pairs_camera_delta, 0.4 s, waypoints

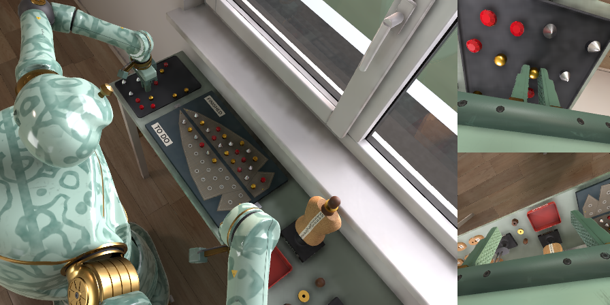R 18 227 740, -7 49 87, -44 -80 42, 110. L -304 -244 1321, -9 49 87, -59 -73 35, 15. Base. Camera 1847, 7 -49 -87

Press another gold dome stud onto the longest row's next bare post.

R: position x=+0 y=+0 z=+0 | L: position x=+1 y=-3 z=-5 rotation rx=+0.0 ry=+0.0 rz=-0.1 grip=-15 | base forward=+0 left=+0 turn_left=+0.0
